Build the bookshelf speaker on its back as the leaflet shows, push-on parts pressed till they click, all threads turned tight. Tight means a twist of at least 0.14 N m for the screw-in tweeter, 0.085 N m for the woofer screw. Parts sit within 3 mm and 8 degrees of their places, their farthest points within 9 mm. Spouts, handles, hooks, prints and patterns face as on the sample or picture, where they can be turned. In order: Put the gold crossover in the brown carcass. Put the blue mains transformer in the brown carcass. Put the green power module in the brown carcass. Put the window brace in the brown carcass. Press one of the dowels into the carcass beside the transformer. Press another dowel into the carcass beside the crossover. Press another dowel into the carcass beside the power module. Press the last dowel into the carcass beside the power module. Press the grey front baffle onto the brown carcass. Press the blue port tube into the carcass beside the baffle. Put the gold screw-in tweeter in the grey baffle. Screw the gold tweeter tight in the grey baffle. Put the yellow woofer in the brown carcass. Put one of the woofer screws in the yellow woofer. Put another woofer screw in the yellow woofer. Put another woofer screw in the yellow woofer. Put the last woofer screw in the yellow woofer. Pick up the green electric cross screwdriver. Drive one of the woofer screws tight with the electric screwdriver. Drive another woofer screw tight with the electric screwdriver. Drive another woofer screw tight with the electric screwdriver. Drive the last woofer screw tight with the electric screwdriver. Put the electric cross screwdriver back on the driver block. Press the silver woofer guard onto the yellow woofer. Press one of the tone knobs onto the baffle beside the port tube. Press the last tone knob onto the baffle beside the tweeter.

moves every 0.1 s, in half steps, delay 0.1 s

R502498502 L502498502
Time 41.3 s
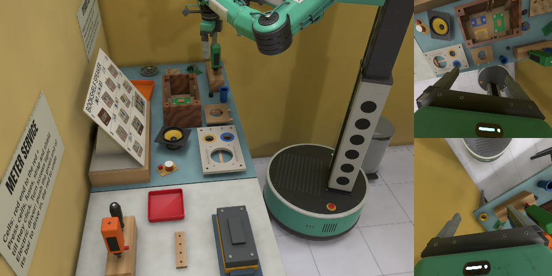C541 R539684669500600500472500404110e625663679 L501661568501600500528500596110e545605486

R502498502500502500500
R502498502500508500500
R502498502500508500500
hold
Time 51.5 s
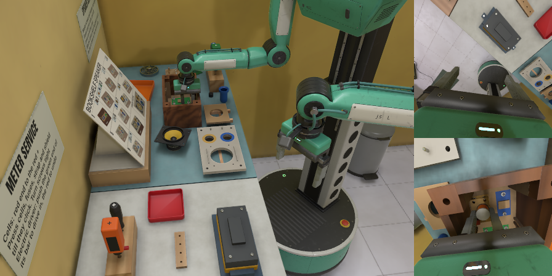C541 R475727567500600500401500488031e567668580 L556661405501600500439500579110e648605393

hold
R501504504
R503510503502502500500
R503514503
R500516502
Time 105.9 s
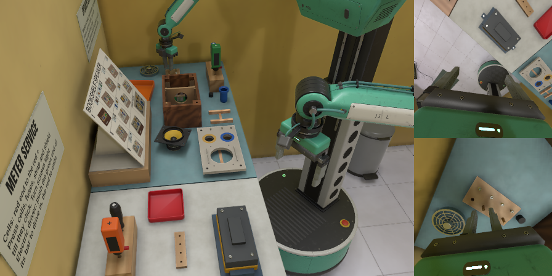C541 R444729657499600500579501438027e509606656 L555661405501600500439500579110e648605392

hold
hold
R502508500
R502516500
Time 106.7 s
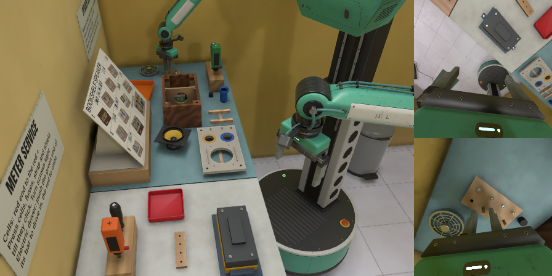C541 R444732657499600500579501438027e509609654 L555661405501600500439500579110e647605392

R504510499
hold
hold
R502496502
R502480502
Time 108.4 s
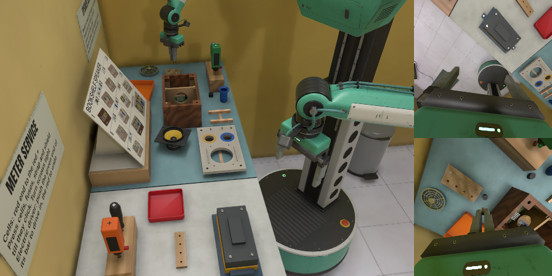C541 R456702626499600501579501438006e505576662 L555661405501600500439500579110e647605392

R542492392
R544492392
R544490392
R544490392
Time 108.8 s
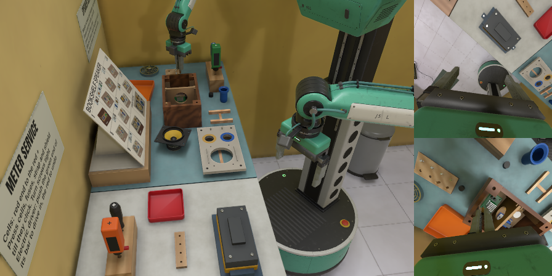C541 R465700602499600500579501438006e505585661 L555661405501600500439500579110e647605392

R544492392e496574472
R544492392
R542492392
R544492394
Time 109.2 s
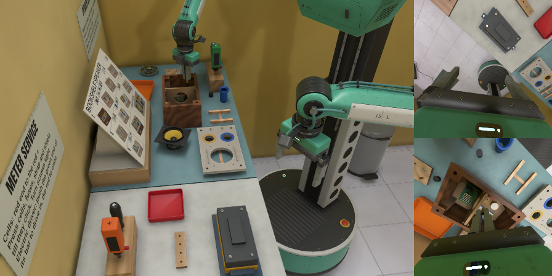C541 R475699578499600500578501438006e505601655 L555661405501600500439500579110e647605392

R541494399
R533504419
R526518443
R516528470
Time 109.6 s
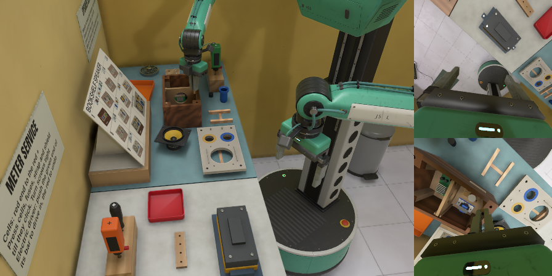C541 R483699557499600500578501438006e504618644 L555661405501600500439500579110e648605392

R506530490
R502518500
R502506502
hold
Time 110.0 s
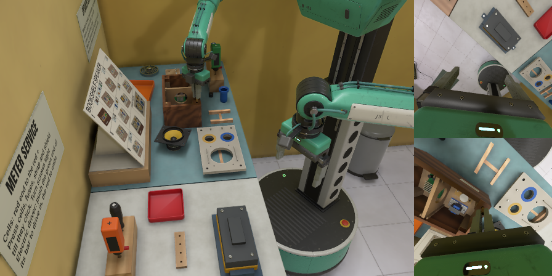C541 R485704553499600500578501438006e505624640 L555661405501600500439500579110e648605392

hold
hold
R501500504498500500500
R501502504
R500504502
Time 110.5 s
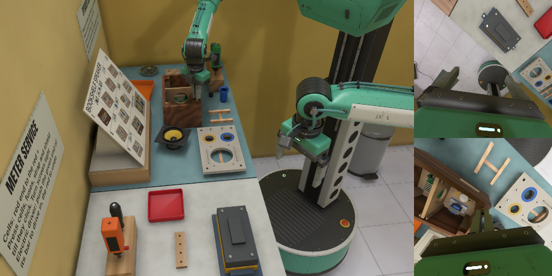C541 R485705553499600500578500438006e506623640 L555661405501600500439500579110e648605392

R502508502
R502508502
hold
hold
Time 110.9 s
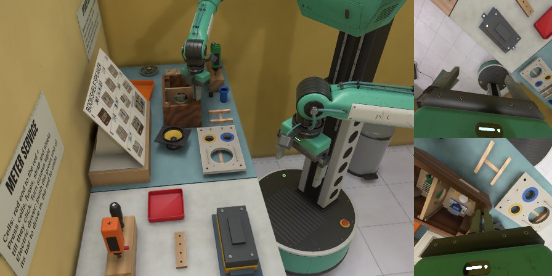C541 R485706553499600499578500438006e506624640 L555661405501600500439500579110e648605392

hold
R502508502
R502516502
R502522502
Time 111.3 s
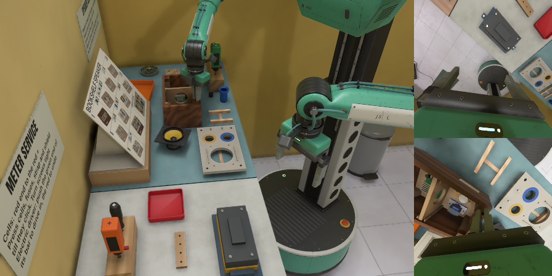C541 R485707553499600499578500438006e506624640 L555661405501600500439500579110e648605392

R503526503
R503526505
R503528505
R503526505
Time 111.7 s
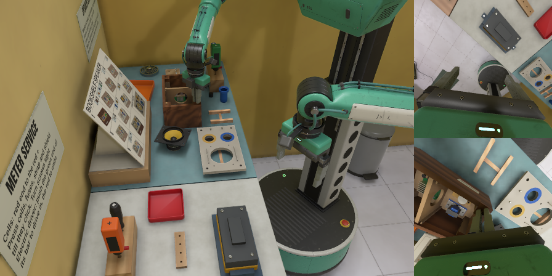C541 R485710553499600499578500438006e507625639 L556661405501600500439500579110e648605392

R503526505
hold
hold
R503508503500500500500
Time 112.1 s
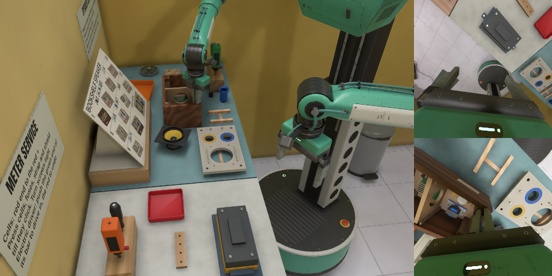C541 R485710553499600499578500438006e507626639 L556661405501600500439500579110e647605393

R502498502
R502494502
hold
hold
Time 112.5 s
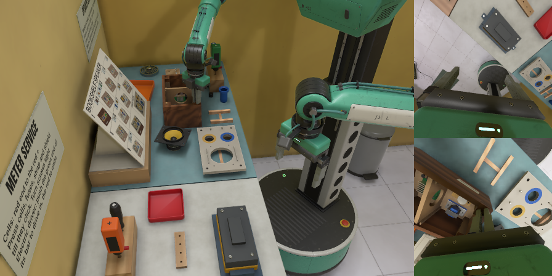C541 R485710553499600499578500438006e507626639 L555661405501600500439500579110e647605392

hold
R502498502
hold
hold
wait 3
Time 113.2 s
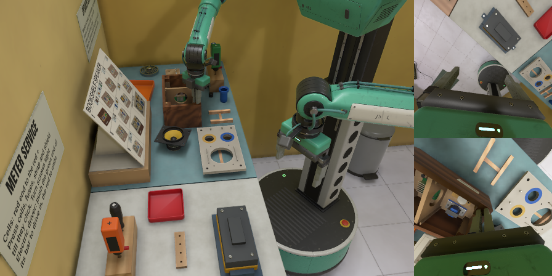C541 R485710553499600499578500438006e507626639 L555661405501600500439500579110e648605392

hold
hold
R502498502500500500513
hold
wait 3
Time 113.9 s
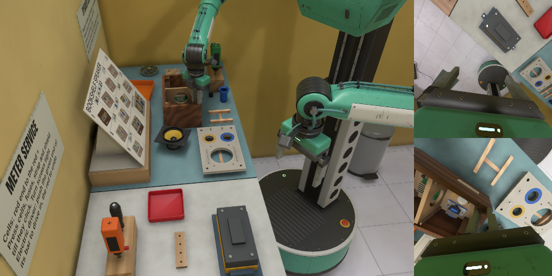C541 R485710553499600499578500438019e507626639 L555661405501600500439500579110e648605392

R500488502
R500470502500500500508
R495462515
R488466538
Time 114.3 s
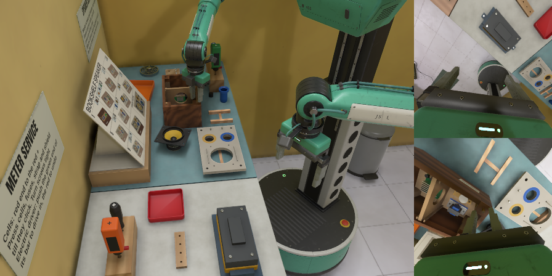C541 R485706553499600499578500438027e506624640 L555661405501600500439500579110e648605392

R475480565
R466494587
R461502601
R460502607
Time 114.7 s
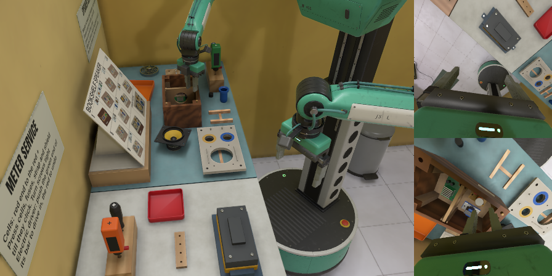C541 R478703569499600499578500438027e506613649 L555661405501600500439500579110e648605392

R460502607
R460502605
R458502606
R458502608
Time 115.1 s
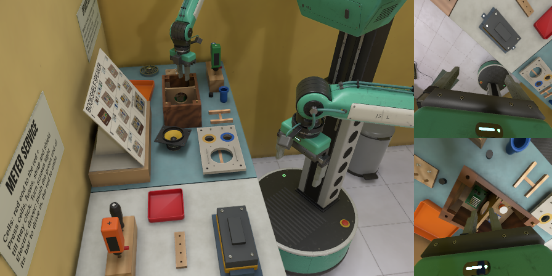C541 R470704589499600499579500438027e506596658 L555661405501600500439500579110e648605392

R460502607
R460504605
R460504605502500500500
R460502605
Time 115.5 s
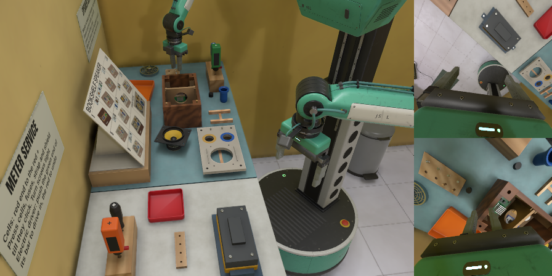C541 R458705616499600499579500438027e506584661 L555661405501600500439500579110e648605392

R460508605
R463520602
R469534589
R475548571
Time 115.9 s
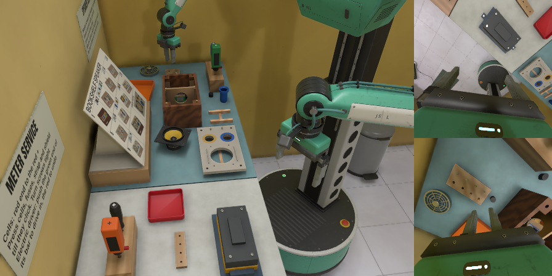C541 R449708639499600500579500438027e506582662 L555661405501600500439500579110e648605392

R484564547
R493578522
R499572506
R504552499
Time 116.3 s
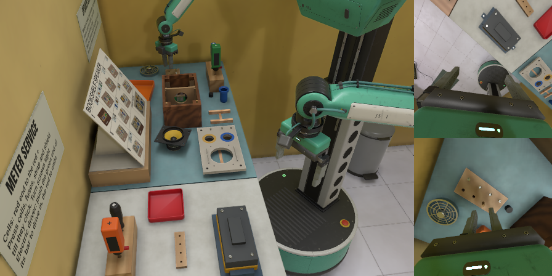C541 R445721648500600499578500438027e509599659 L555661405501600500439500579110e648605392

R503528497
hold
hold
hold
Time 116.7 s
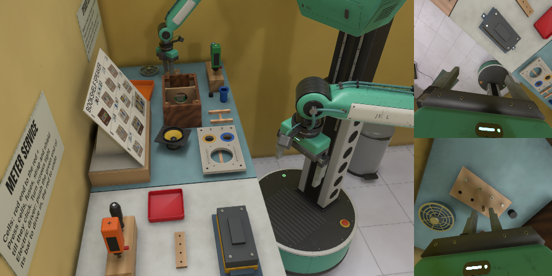C541 R445729648499600500579500438027e510607656 L555661405501600500439500579110e648605392

hold
R502508500
R502516500
hold
hold
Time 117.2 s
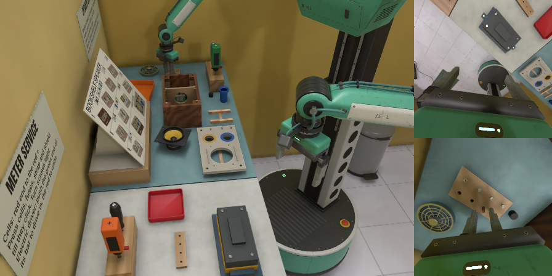C541 R445731648499600500579500438027e510609655 L555661405501600500439500579110e648605392

R502502500
R504512499502500500472
R503510497
hold
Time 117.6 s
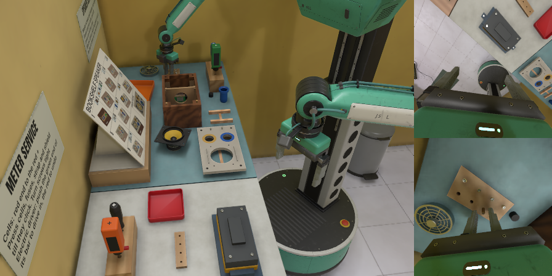C541 R445733648500600500579501438015e510611654 L555661405501600500439500579110e648605392

R502500500
R502496500
R502480500
R501460496
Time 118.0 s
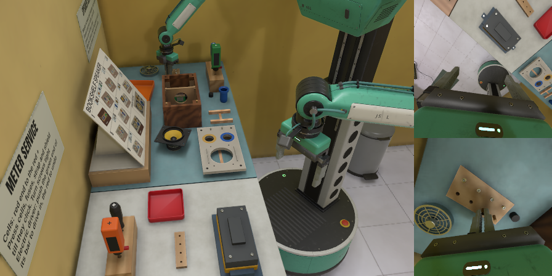C541 R445733647500600501579501438006e510611654 L555661405501600500439500579110e647605392

R503436479
R505420458
R506420433
R505428413498500500500
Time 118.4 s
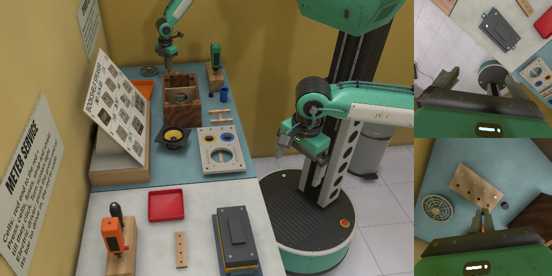C541 R445719641499600501579501438006e508599659 L555661405501600500439500579110e648605392

R505434403
R505438401
R505442403
R505450411
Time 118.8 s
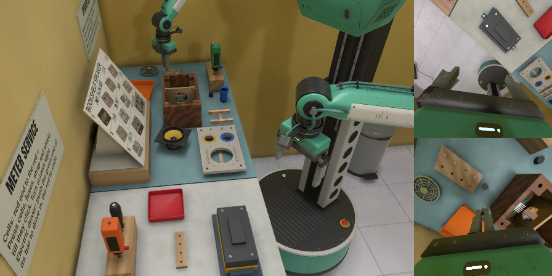C541 R446705619499600500578501438006e505590660 L555661405501600500439500579110e647605392

R505468429
R503492450e491522486
R502514471
R502524489
